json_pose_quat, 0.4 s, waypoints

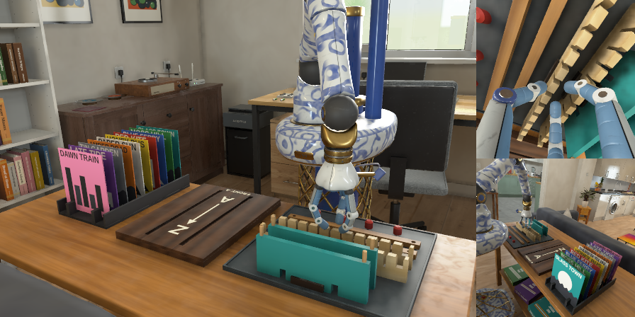R 468 225 79, 0 0 -100, 100 1 0, 30, tips 0 -23 147, 20 11 147, -20 11 147. Base. Camera 1284 512 502, -79 -53 -30, -54 84 -4
{"arm": {"position": [0.468, 0.225, 0.079], "rotation": [0.000, -0.705, -0.710, 0.000], "gripper": 0.030, "thumb": [0.000, -0.023, 0.147], "index": [0.020, 0.011, 0.147], "middle": [-0.020, 0.011, 0.147]}, "base": [0.000, 0.000, 0.000]}

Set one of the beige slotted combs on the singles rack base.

{"arm": {"position": [0.468, 0.225, 0.045], "rotation": [-0.001, -0.709, -0.705, -0.005], "gripper": 0.015, "thumb": [0.000, -0.015, 0.145], "index": [0.011, 0.006, 0.144], "middle": [-0.011, 0.006, 0.144]}}
